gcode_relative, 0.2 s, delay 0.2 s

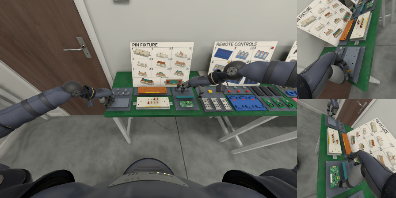R 498 -242 916, 0 0 -100, 56 83 0, 74, tips 15 2 125, 23 91 125, 7 91 125, -10 40 66, -22 39 59. L 484 240 843, 0 0 -100, -71 70 0, 6, tips 15 -32 124, 15 -62 125, 6 -44 74, -10 -40 66, -21 -40 59. Base. Head 0 52. Camera 125 0 1348, 62 0 -79, 0 -100 0

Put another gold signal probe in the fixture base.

T1 G91 G1 X0.0 Y0.0 Z0.0 A0.0 B0.0 C0.0 S73.9
T2 G91 G1 X0.0 Y0.0 Z0.0 A0.0 B0.0 C0.0 S5.1
T2 M100 (thumb) 0.0 -2.1 0.0
T2 M100 (index) 0.2 2.0 0.0
